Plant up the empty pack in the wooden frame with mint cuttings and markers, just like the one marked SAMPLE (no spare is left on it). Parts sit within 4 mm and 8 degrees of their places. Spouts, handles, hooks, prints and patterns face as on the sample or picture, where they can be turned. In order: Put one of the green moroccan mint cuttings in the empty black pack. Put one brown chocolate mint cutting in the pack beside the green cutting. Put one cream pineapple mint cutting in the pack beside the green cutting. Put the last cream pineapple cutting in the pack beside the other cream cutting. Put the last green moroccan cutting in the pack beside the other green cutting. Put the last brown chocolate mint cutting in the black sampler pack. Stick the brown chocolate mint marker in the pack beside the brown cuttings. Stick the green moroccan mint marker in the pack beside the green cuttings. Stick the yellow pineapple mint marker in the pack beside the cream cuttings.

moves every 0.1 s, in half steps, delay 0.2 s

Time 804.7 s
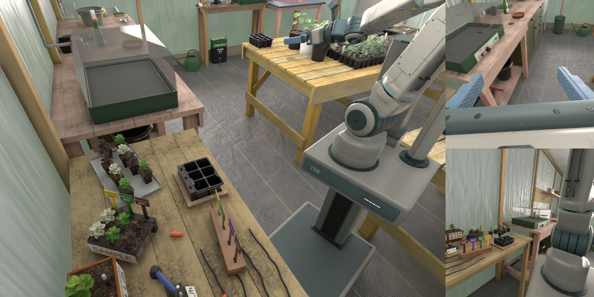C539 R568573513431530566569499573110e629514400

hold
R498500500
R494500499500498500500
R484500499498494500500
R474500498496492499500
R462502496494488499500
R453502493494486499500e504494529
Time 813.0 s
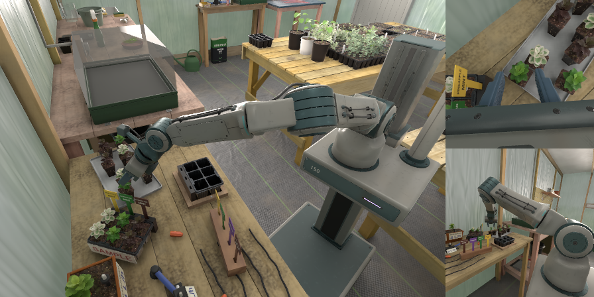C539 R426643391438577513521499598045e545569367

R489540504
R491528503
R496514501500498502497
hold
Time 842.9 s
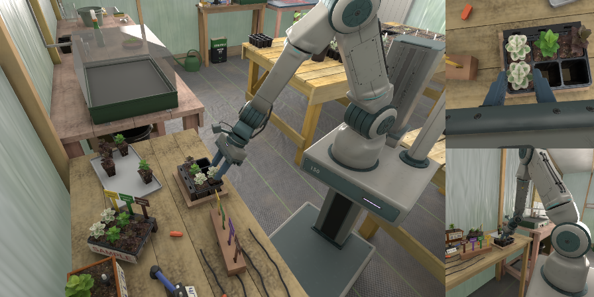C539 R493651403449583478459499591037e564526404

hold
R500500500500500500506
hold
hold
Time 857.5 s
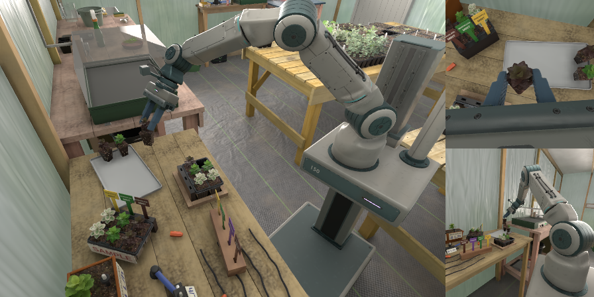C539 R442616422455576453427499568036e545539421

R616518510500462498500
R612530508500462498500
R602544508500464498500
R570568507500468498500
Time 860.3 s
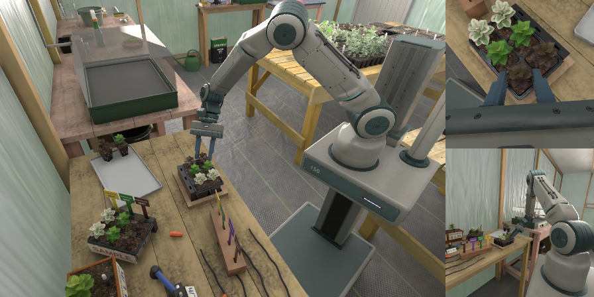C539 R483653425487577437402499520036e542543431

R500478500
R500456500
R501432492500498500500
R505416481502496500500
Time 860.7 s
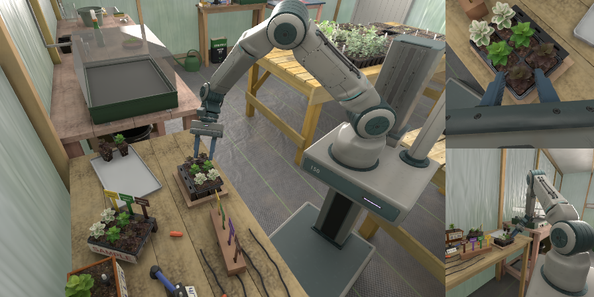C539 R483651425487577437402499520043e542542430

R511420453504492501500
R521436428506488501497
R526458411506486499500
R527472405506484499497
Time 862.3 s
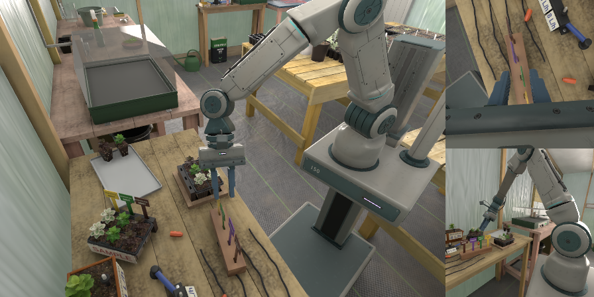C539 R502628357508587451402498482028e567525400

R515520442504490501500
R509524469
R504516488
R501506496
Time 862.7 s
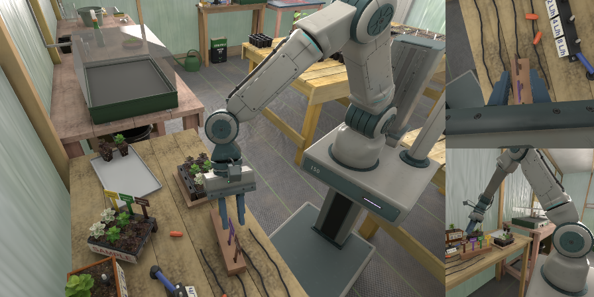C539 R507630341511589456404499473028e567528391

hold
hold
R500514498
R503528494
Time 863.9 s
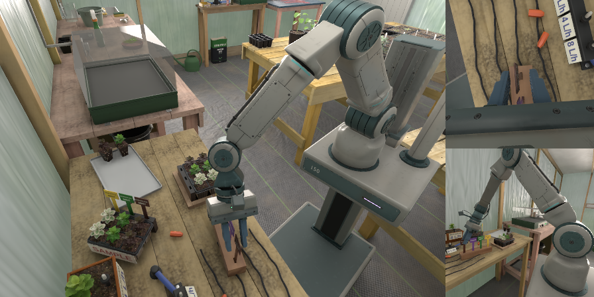C539 R509645335512589457404499472028e562534387

R500498500500502500472
hold
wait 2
R500488500
R500466500
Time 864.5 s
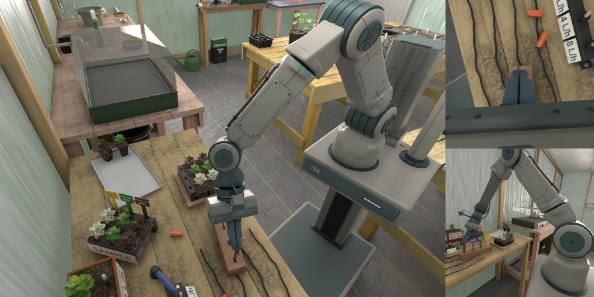C539 R509645335511589457404499472001e562534387

R500436502500498500500
R497412504
R489400517500496500500
R480404537500494500500
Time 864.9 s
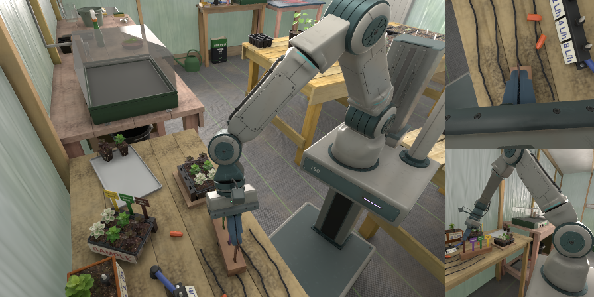C539 R509638335511589457404499472001e565531388

R466418559500494498500
R458436576500494498500
R450454587500494500500
R449468593498494500500
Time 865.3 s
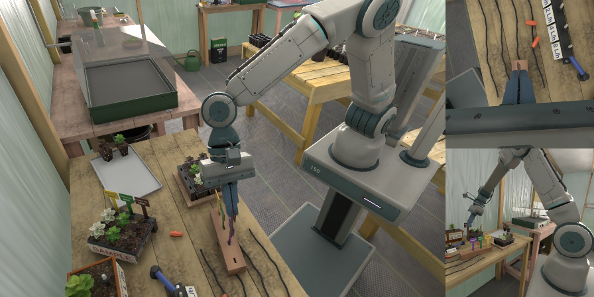C539 R505618343513589457405499469001e570525395

R446478597
R446488599500496500500
R446494599500494500500
R446498599500494500500
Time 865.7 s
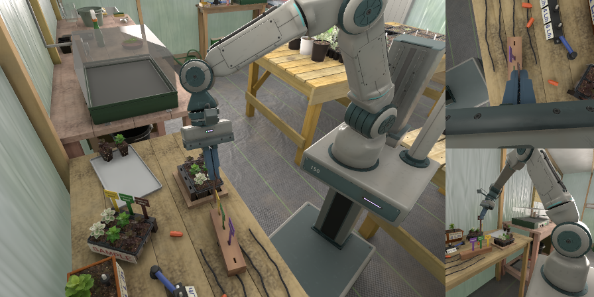C539 R494610362515589457406499465001e566526401

R444502598500496500500
R444506596500496500500
R446510597500496500500
R446514599500496500500
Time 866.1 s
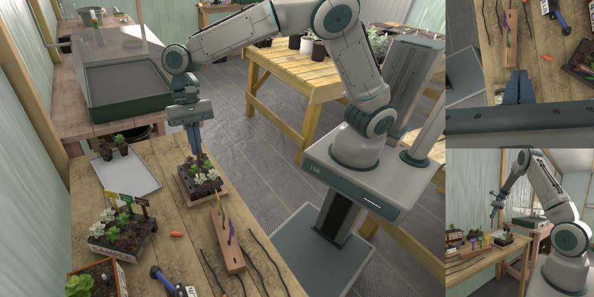C539 R482609383516589458408499462001e556531408

R448520597500496500500
R449532593500496500500
R460554573502496500500
R475578545502496500500
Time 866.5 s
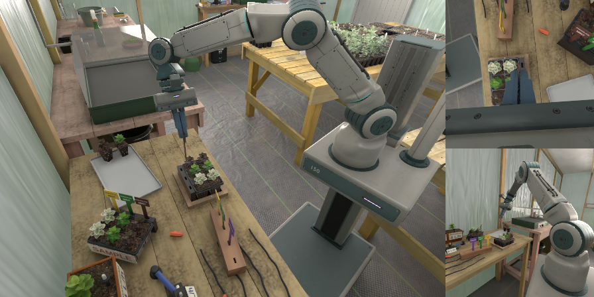C539 R471612404518589459409499459001e545540416

R489582517
R497566504
R502540500
R502518500
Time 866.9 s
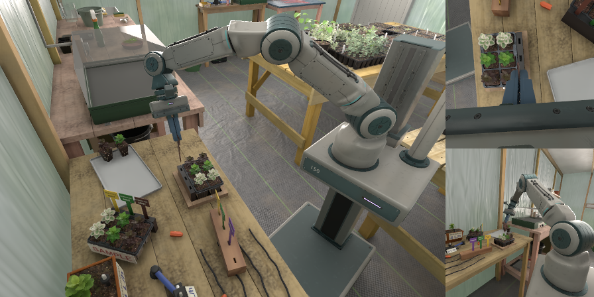C539 R464627415519589460410500456001e536550421

hold
hold
hold
R500500500
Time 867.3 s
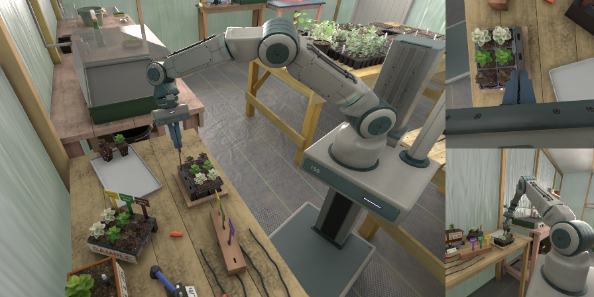C539 R465632415519590460410499456001e535552421

R500506500
R500510498500500502500
R500512498
R500510500
R500510500
R500512500
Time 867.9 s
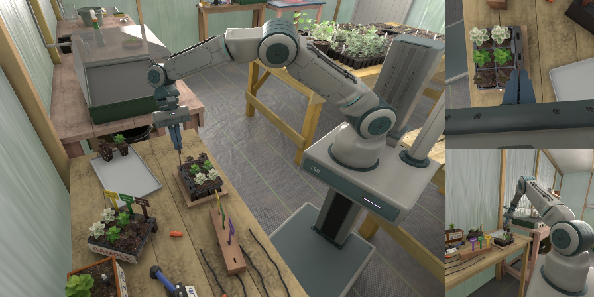C539 R465634415518590460410499456001e535552421

R500512500
R500512500
R500512500
R502512500
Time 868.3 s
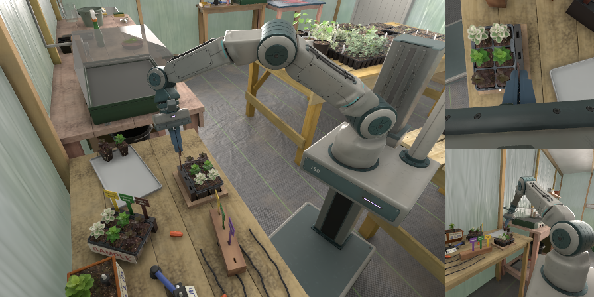C539 R465636415518590460410499456001e534553421

R502512500
R500510500
R500510500
R500508500
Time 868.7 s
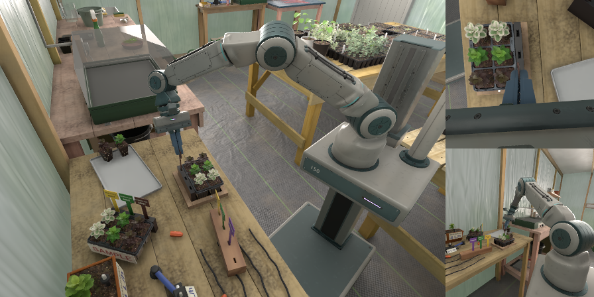C539 R465639415518590460410499456001e534554421

hold
R500502500
hold
hold
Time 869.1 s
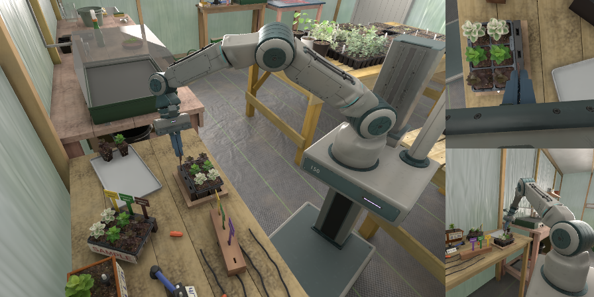C539 R465640415518590460410498456001e533554421

R500500500500500500526
hold
hold
hold
R500490500
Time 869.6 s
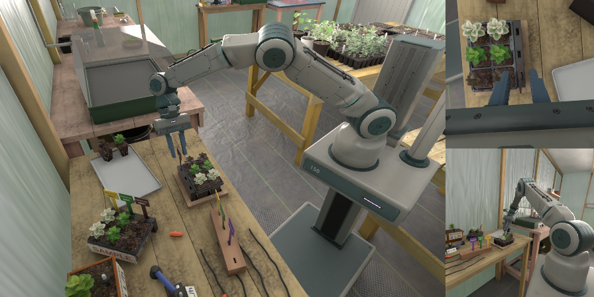C539 R465640415518590460410498456027e533554421

R500470500
R506452491
R519444473500504500500
R536454449500506500500
R550472429500506500500e547446457
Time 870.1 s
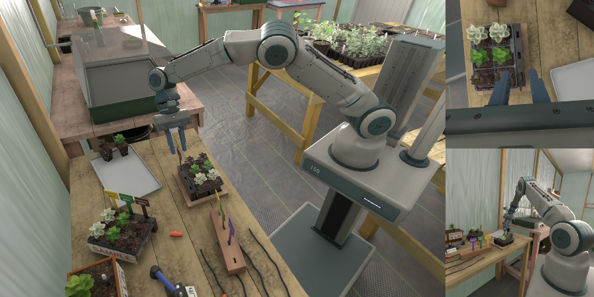C539 R465635415518590460410498457027e535552421

R558488416500508498500
R561496410498508498500
R562498413498508500500
R562498415500506500500
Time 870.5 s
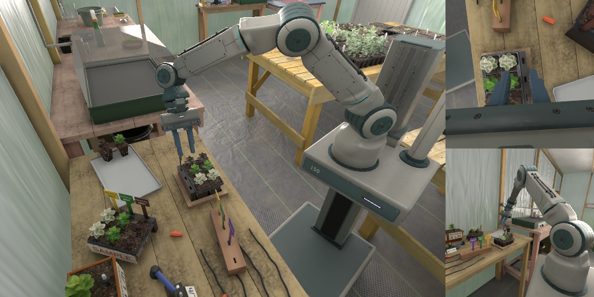C539 R474628401516590459408499461027e544541413

R562500413500506500500
R562502413500508500500
R560504414500508498500
R558506418500506498500
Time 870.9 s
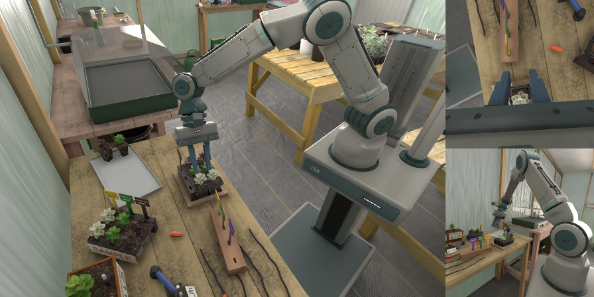C539 R488628382514589457406498466027e555532406

R547514431500506500500
R529522456
R511524480
R501514494
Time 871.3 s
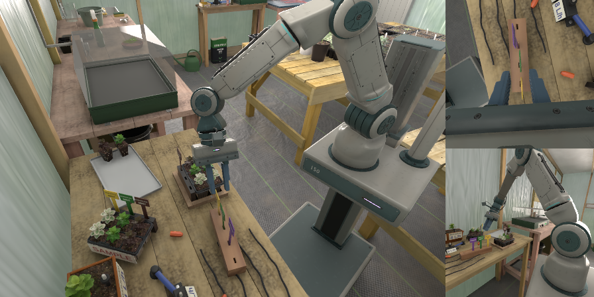C539 R500630365512589457404499471027e564527400

hold
R502498500
hold
R500508498
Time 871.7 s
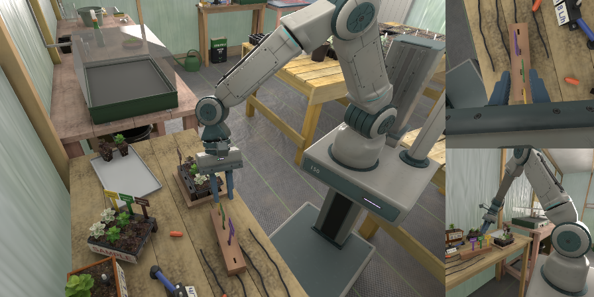C539 R501633362512589456404499472027e563528399

R501520496
R501534494
R501542492
R504544490
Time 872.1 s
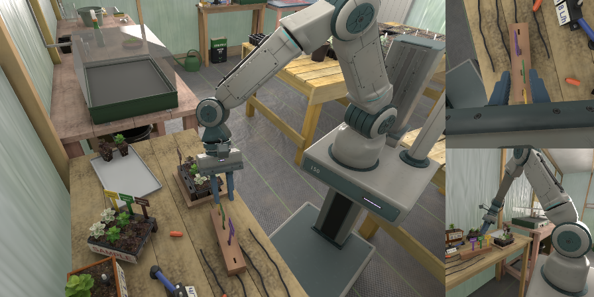C539 R501635362512589456404499472027e563529399

R502536490
R501524494
hold
hold
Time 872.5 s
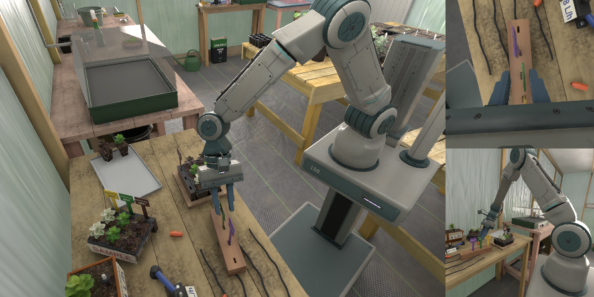C539 R502644360512589456404499471027e558532397

hold
R500500500500502500473
hold
hold
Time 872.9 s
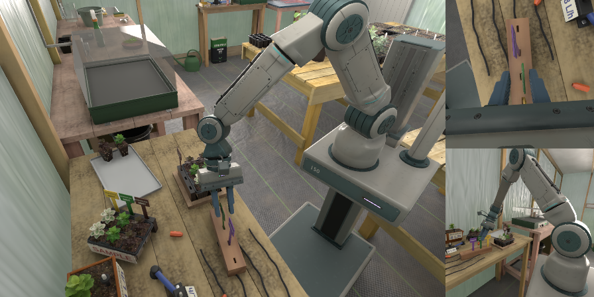C539 R502645360512589456404499472027e558533397

hold
R500490500
R500468500
R500442500500498500500
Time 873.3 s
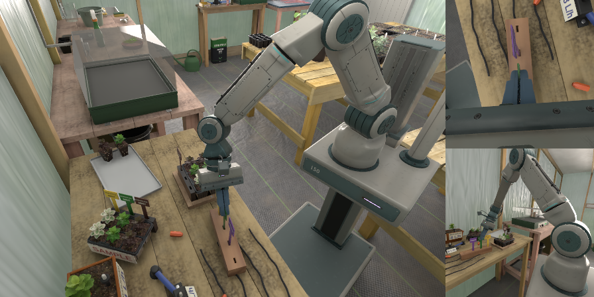C539 R502645360511589456404499472001e558532397

R500416500
R500398500500496500500
R499392504500494500500
R487400518500494500500
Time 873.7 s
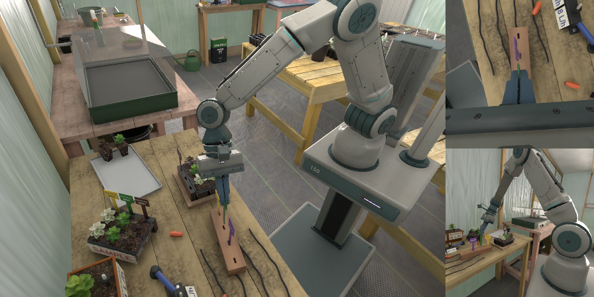C539 R502631359512589456404499471001e563528398

R469420542500492498500
R451448567500492498500
R438474583500494500500
R435492589500494500500
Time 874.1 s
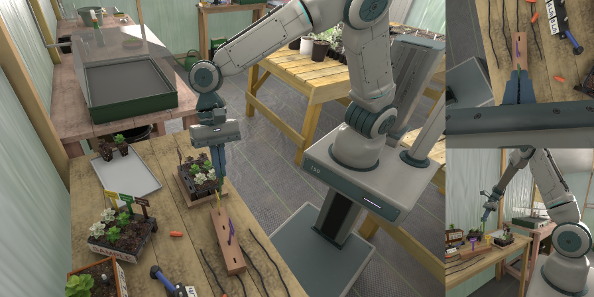C539 R498611366514589457406499466001e569523402

R435498589500494500500
R435502589500494500500
R437504589500494500500
R440516586500494500500
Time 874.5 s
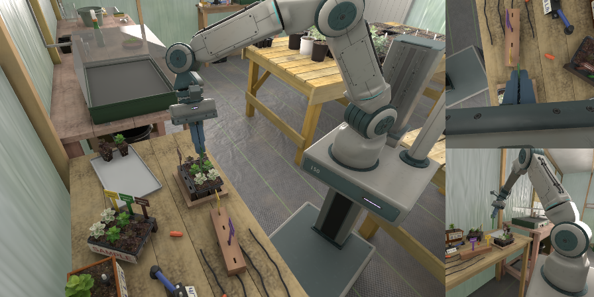C539 R484609384516589458407499462001e560528407

R443538578500494502500
R456564560
R477584533500496500500
R494586511
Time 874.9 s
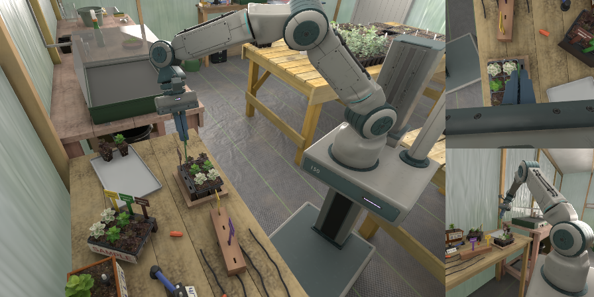C539 R472615402517589459409499458001e547538414

R500568500
R500542498
R500518498
hold
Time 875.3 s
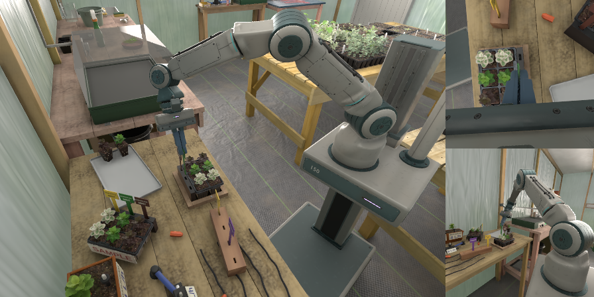C539 R470630405518589459410499457001e540546415

hold
hold
hold
R500502500500498500500
R502506500
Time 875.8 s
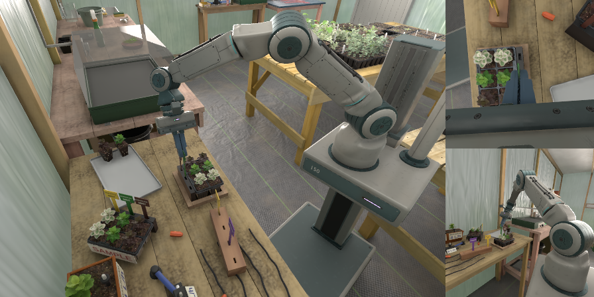C539 R470632404518589459410499457001e539546415

R502510500
R500510500
R500510500
R500512500
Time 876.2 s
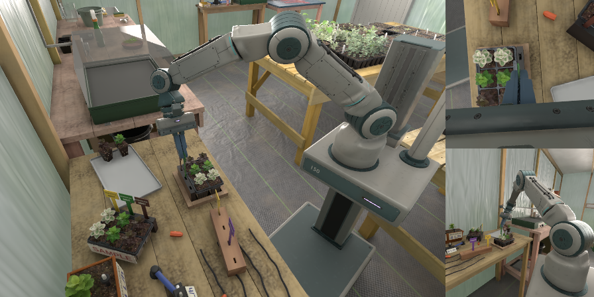C539 R470633404519589459410499456001e539547415

R500512500
R500512500
R500512500
R500512500
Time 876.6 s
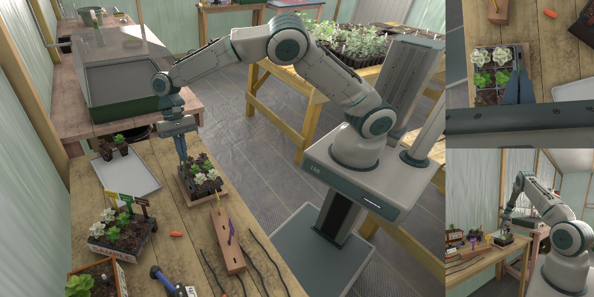C539 R470636404518589459410499456001e538548415

R500512500
R500512500
R500510500
R500510500
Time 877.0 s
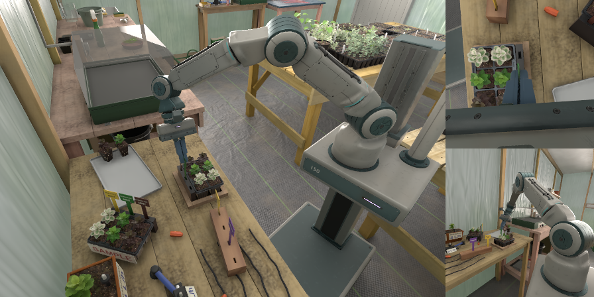C539 R470638404519589459410499456001e537549415

R500510500
hold
hold
R502500500500500500526
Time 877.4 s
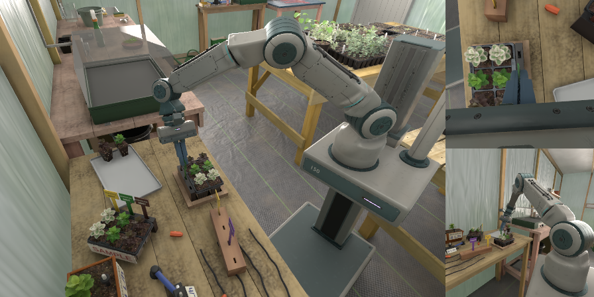C539 R470640404518589459410499456001e537550415

hold
hold
R500500500
R500498500
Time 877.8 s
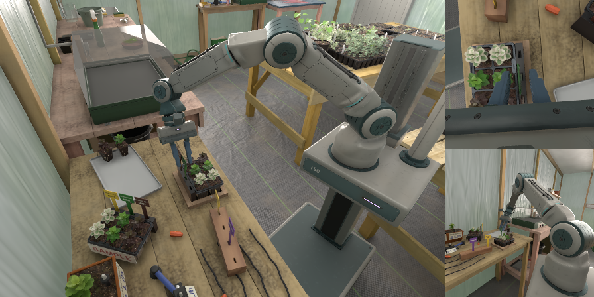C539 R470640404518589459410499456027e537549415

R500482500
R500458500
R510438487500504500500
R525430472500508500500
R549448449500510500500
